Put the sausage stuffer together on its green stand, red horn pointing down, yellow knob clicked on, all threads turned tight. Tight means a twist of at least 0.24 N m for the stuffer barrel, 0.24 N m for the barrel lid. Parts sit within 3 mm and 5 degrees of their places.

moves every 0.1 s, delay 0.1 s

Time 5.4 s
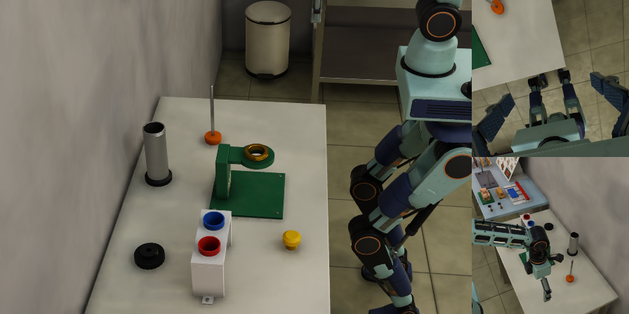C538 R550694670500600500510500599138e631598648

hold
B500501500
B501504500
B501508500
B502512500
B502516500
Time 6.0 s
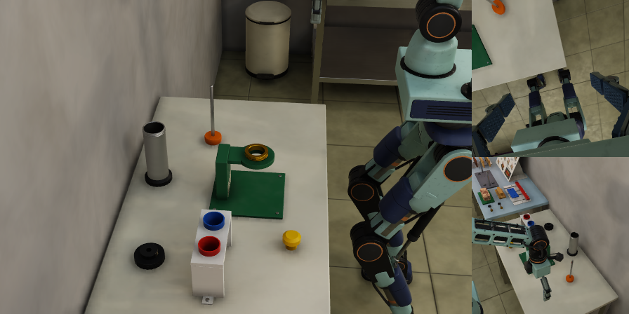C538 R550694669500600500510500599138e631598646

B503520500
B504524501
B504527501
B505529500
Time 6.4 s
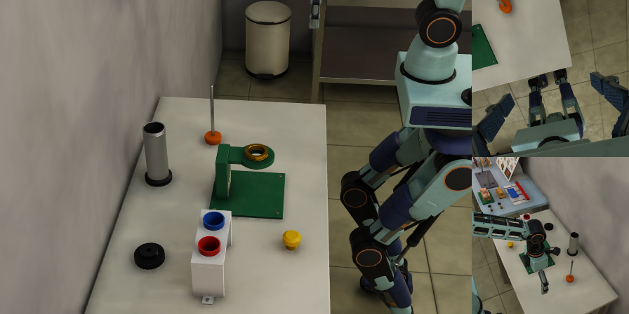C538 R548694661500600500510500600138e629598638

B505531500
B505534500
B505535501
B506537501
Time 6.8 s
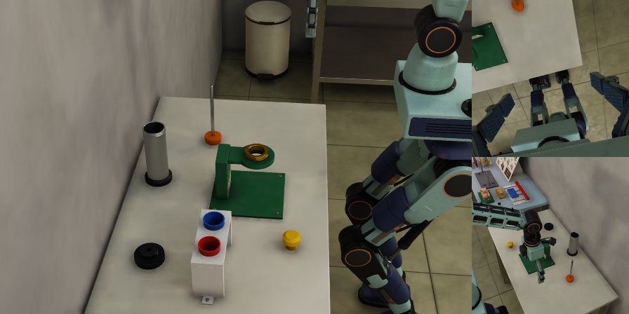C538 R544694647500600500510500600138e625598624

B506538501
B506539500
B506538500
B506538500
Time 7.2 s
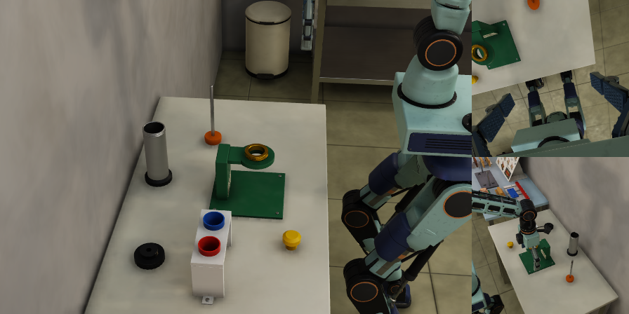C538 R540694631500600500510500600138e621598608

B506537501
B505536501
B505534500
B505532500
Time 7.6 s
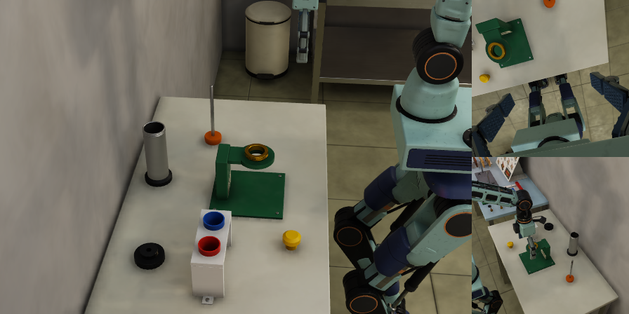C538 R536694615500600500509500600138e617598592

B505529500
B504527501
B504524501
B503520500
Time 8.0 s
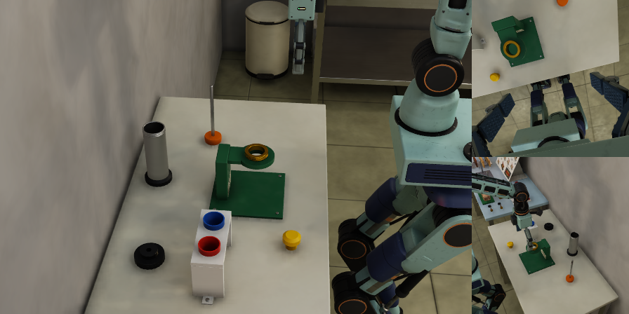C538 R533694602500600500509500600138e614598580

B503516500
B502513500
B501509500
B500505500
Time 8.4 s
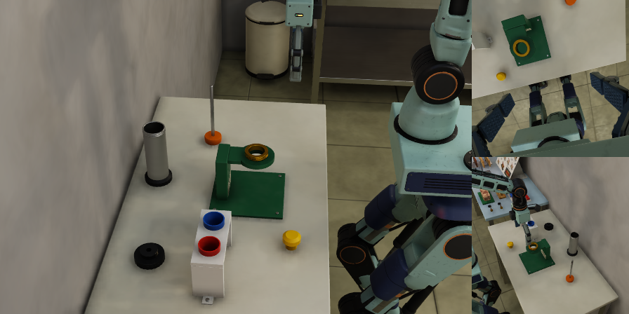C538 R531694594500600500509500600138e612598572

hold
hold
R493503488500496500460
R486506474500491500460
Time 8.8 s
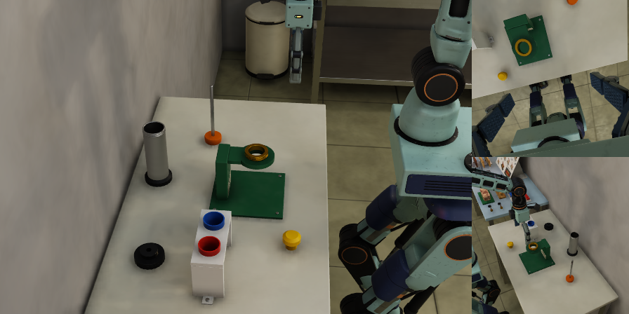C538 R531694593500600500509500600138e612598571

R479510462500486500460
R475512455500484500460
R473513452500483500460
R474514452500482500469
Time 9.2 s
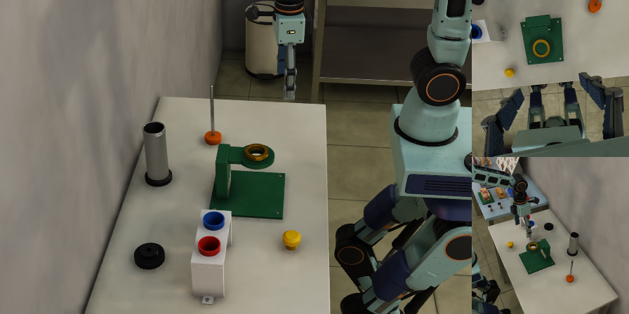C538 R523698578500600500491500600101e605598570

R474514453499482501500
R474515453499483501500
R474516453499483501500
R475516454500483500500
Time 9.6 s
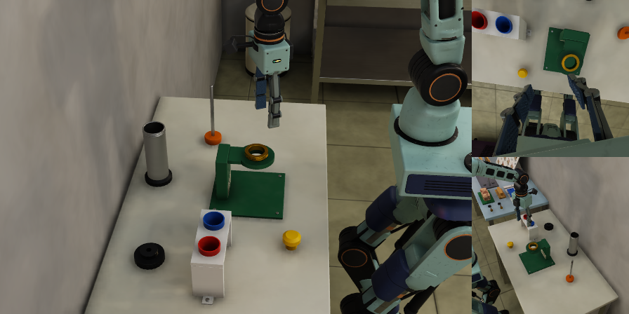C538 R511704557500600501465500594070e591599567

R475517455500483501500
R474519454499482501500
R474520455499483501500
R475521455499483501500
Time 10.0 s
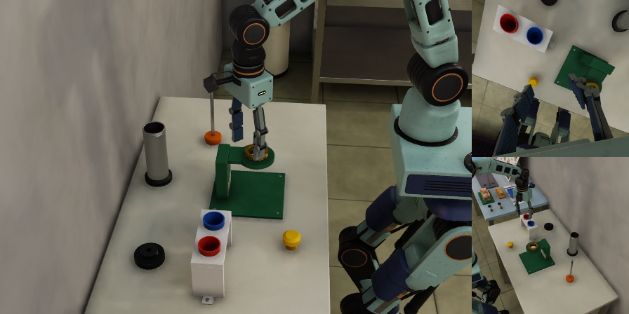C538 R500712537500600501442500581070e575604562

R476523456499483500500
R476526456499482500500
R476529458500483501500
R478532461500483501500
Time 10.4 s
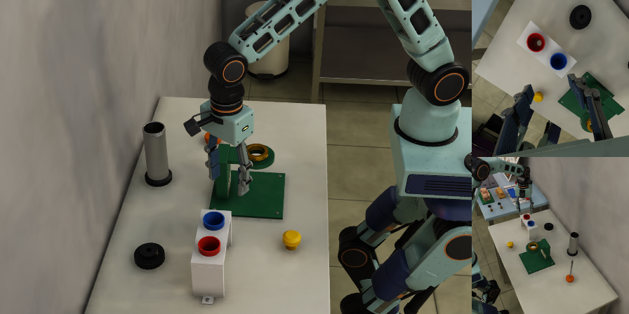C538 R489722518501600500423501563070e559614554

R482535468499483501500
R486536476499483501500
R492530487499485501500
R496520495499489501500
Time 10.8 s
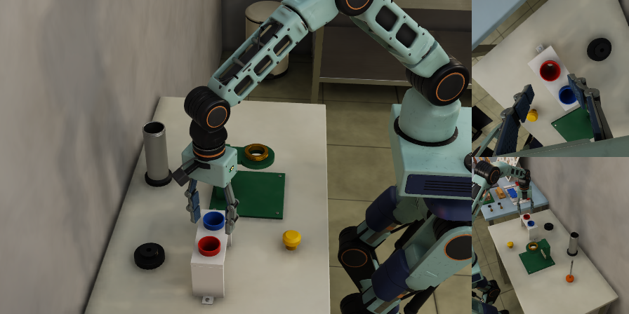C538 R481738502501600501408501539070e545629545

R499510500499494501500
hold
R500500501
hold
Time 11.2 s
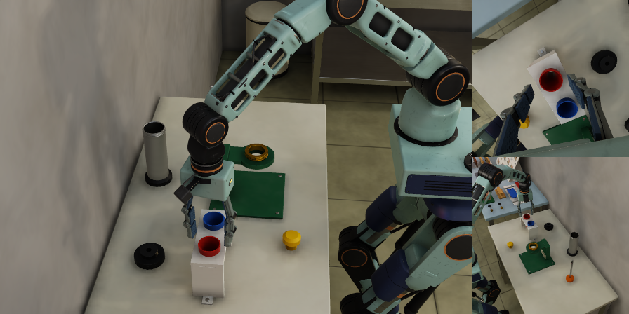C538 R480742502500600500405500532070e544630545

R499501500
R498507500
R498513499501500501500
R499515499
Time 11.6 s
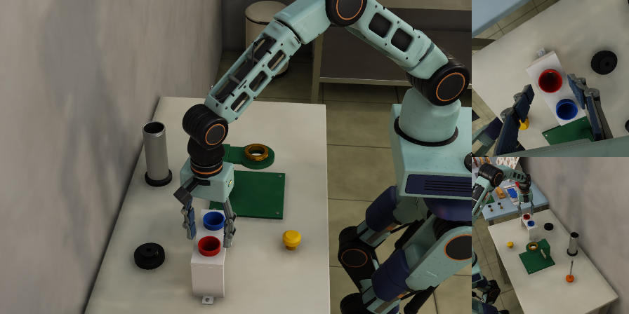C538 R480744502500600500405500532070e543631545

R500512499500500500500
R500507500
hold
hold
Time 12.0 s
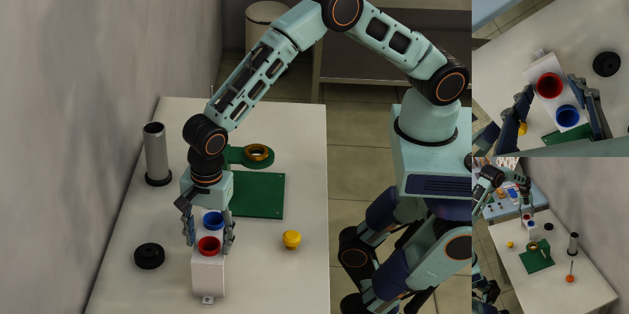C538 R480749502499600500405499532070e542633544

hold
R500499500500500500473
hold
R500500500
hold
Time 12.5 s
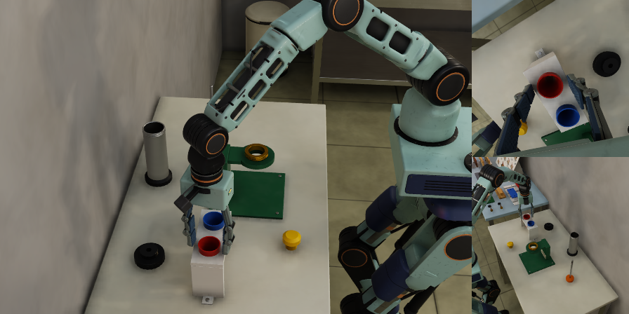C538 R480748502499600500405499532063e542633544

hold
hold
hold
R500500500500500500494
hold
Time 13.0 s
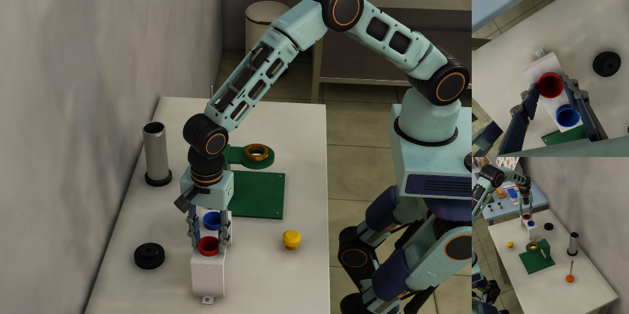C538 R480749502499600500405499532047e542633544

hold
R500498500
R500486500
R500471499
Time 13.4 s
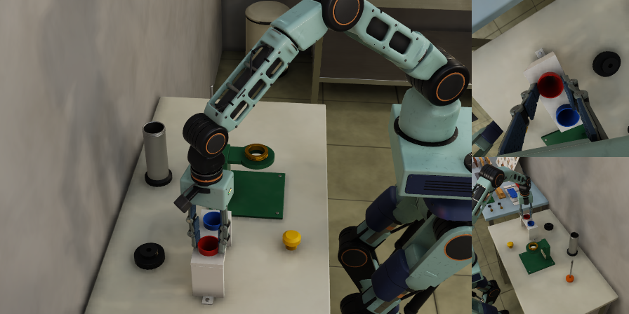C538 R480746502499600500405499532047e543632544

R499456499500499500500
R500449501
R502449506500499499500
R504452512500498499500
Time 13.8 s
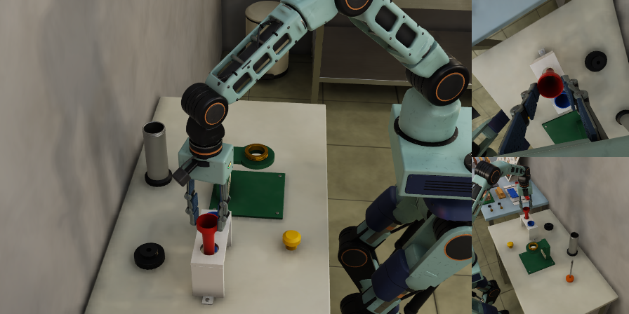C538 R480728502499600500405499531047e547626546

R509459525
R513467536
R516472545500499500500
R517478547
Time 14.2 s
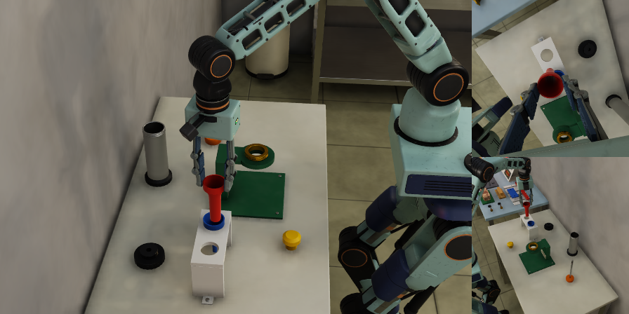C538 R484711514499600500404499529047e556616554

R518481548501499499500
R518484550501498499500
R519487551
R519490551501499499500
